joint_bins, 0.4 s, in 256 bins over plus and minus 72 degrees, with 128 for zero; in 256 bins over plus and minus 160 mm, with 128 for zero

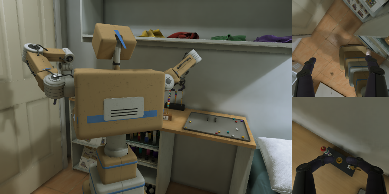R joints -19 124 -8 78 -26 21 -144, 475 -662 158, 55 -14 -82, -26 -97 0, 27, tips 0 -22 131, 0 21 131. L joints 122 26 -105 98 -84 25 -110, 409 216 137, 0 0 -100, 0 -100 0, 126, tips 0 75 146, 0 -74 147. Torso joints 388. Base. Camera -936 276 521, 88 -41 -25, -41 -91 5

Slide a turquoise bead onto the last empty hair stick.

163 130 110 155 108 110 147 55 128 128 128 128 128 128 128 128 128 128 128 128 128 255 128 128 128 128 128 128 128 128 128 128
